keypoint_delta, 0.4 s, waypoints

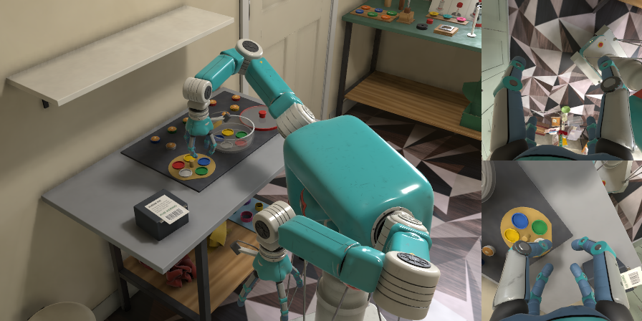R -131 937 1396, 0 100 1, -51 1 -86, 44, tips 0 -29 123, 29 0 123, 0 29 123, -29 0 123. L 64 936 814, -1 100 0, -37 -1 93, 126, tips 0 73 123, 73 0 123, 0 -73 123, -73 0 123. Base. Camera 1081, 0 57 82, 100 0 0

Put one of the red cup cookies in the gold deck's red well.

R501500501502500504497499496t500501499i500500500m500500500r500500500 L500499502502501498501499498 B477512376
